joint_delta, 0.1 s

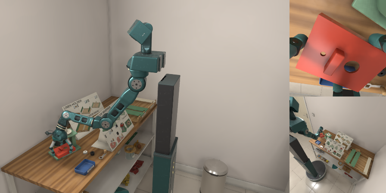R joints -13 29 74 32 -79 127, 554 171 970, 0 -1 -100, -38 -92 0, 105, tips 0 -60 153, 53 31 153, -53 30 153. Torso joints 821. Base. Camera -343 1187 1861, 28 -89 -37, -95 -31 2

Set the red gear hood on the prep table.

R470506390506607467485t500503500i490494500m510493500 B500500500
